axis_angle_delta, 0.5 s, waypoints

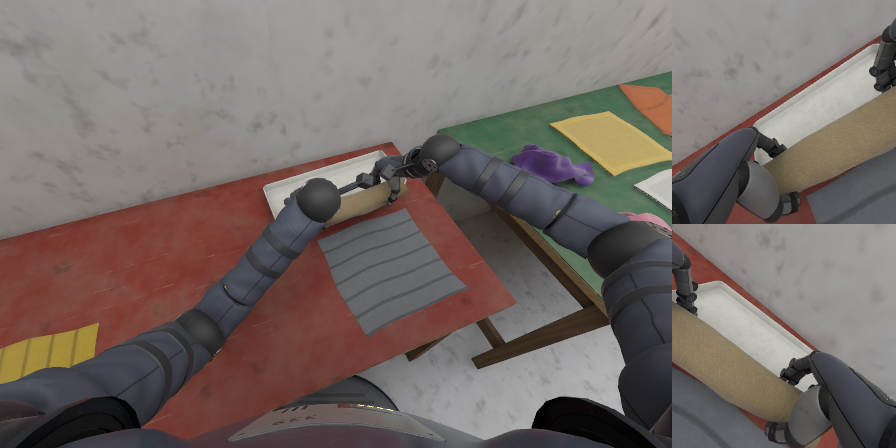R 609 -122 874, -4 7 -100, 88 47 0, 45, tips 14 11 124, 24 71 125, 6 71 125, -10 43 56, -22 42 51. L 521 52 873, 3 -6 -100, -89 -46 0, 49, tips 14 -18 124, 22 -86 129, 7 -77 126, -10 -43 56, -22 -42 51. Base. Head 0 54. Camera 123 -1 1407, 58 0 -81, 0 -100 0

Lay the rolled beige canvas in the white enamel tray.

right position: 4.4 1.2 -0.8; rotation: -0.89 0.43 -0.17 0.2; gripper: 3.0; thumb: 0.2 2.6 -0.4; index: -0.1 -1.2 -0.3; middle: -0.1 -1.3 -0.4; ring: 0.0 0.0 0.0; little: 0.0 0.0 0.0
left position: 4.4 1.2 -0.9; rotation: -0.51 -0.11 0.85 0.3; gripper: 3.4; thumb: 0.3 -2.0 -0.4; index: 0.0 -0.4 -0.1; middle: -0.2 1.9 -0.5; ring: 0.0 0.0 0.0; little: 0.0 0.0 0.1
base: 0.0 0.0 0.0
head: -0.1 0.0
